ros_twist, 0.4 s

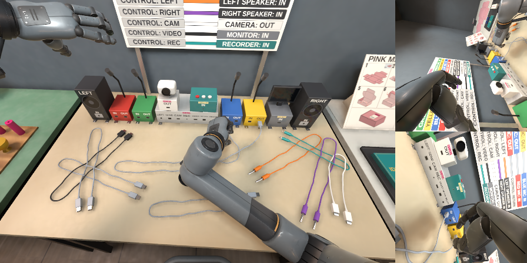R 512 -101 115, 29 -58 -76, 95 9 29, 10, tips 17 27 124, 25 65 125, 6 44 75, -13 40 66. L 575 270 400, 73 -5 -68, -18 95 -26, 96, tips 17 13 122, 29 -106 123, 6 -107 125, -18 -107 121. Base. Head 0 50. Camera 127 0 600, 64 0 -77, 0 -100 0

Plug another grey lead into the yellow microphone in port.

right_twist: {linear: {x: -0.054, y: 0.116, z: -0.041}, angular: {x: 0.04, y: 0.09, z: -0.67}}
right_gripper: {position: 0.011}
right_thumb: {thumb_x: 0.000, thumb_y: 0.000, thumb_z: 0.000}
right_index: {index_x: 0.000, index_y: 0.000, index_z: 0.000}
right_middle: {middle_x: 0.000, middle_y: 0.000, middle_z: 0.000}
right_ring: {ring_x: 0.000, ring_y: 0.000, ring_z: 0.000}
left_twist: {linear: {x: 0.000, y: 0.000, z: 0.000}, angular: {x: 0.00, y: 0.00, z: 0.00}}
left_gripper: {position: 0.096}
left_thumb: {thumb_x: 0.000, thumb_y: 0.000, thumb_z: 0.000}
left_index: {index_x: 0.000, index_y: 0.000, index_z: 0.000}
left_middle: {middle_x: 0.000, middle_y: 0.000, middle_z: 0.000}
left_ring: {ring_x: 0.000, ring_y: 0.000, ring_z: 0.000}
cmd_vel: {linear: {x: 0.000, y: 0.000}, angular: {z: 0.000}}
head: {pan: 0.00, tilt: 0.00}
